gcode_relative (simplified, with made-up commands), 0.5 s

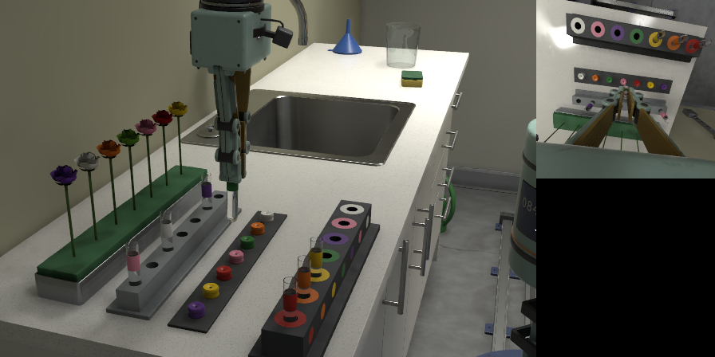R 871 109 177, 2 -1 -100, 64 76 0, 9. Base. Camera 1194 1057 562, -35 -86 -38, -93 37 0

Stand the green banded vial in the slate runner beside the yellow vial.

G91 G1 X-78.1 Y77.2 Z-4.2 A-0.1 B0.0 C-0.6 S0.0
